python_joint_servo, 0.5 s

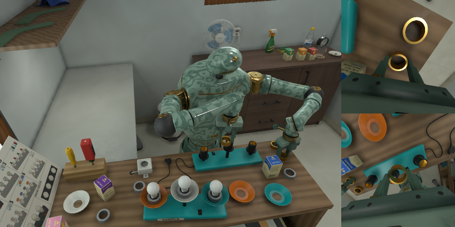R joints 124 31 -82 121 -108 120 -105, 398 -95 191, 0 -1 -100, -40 -92 1, 47. L joints 100 54 -90 120 -128 106 -150, 465 222 24, 0 -1 -100, 5 100 -1, 48. Torso joints 190. Base. Camera 1048 -583 949, -75 26 -61, 35 94 -3
right.servo_j([2.156, 0.544, -1.432, 2.120, -1.891, 2.087, -1.829])
right.gripper.move(0.047)
left.servo_j([1.748, 0.939, -1.571, 2.097, -2.238, 1.848, -2.621])
left.gripper.move(0.048)
torso.move(0.190)
base.move(0.000, 0.000, 0.000)

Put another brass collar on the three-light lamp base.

right.servo_j([2.156, 0.545, -1.433, 2.120, -1.891, 2.087, -1.830])
right.gripper.move(0.042)
left.servo_j([1.912, 0.894, -1.516, 2.106, -2.138, 2.008, -2.644])
left.gripper.move(0.042)
